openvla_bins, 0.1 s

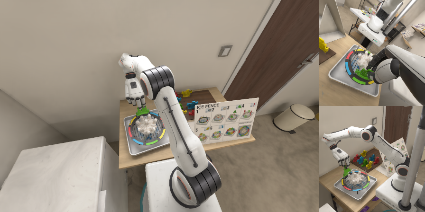R -124 -5 824, 5 70 72, 28 68 -68, 2, tips 21 53 176, 34 76 178, 9 77 178, -15 61 79, -31 59 72. Base. Camera 1634, 0 -63 -77

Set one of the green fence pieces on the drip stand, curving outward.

128 132 133 128 128 128 0 128 128 128 128 128 128 128 128 128 128 128 128 128 128 128 128 128 128
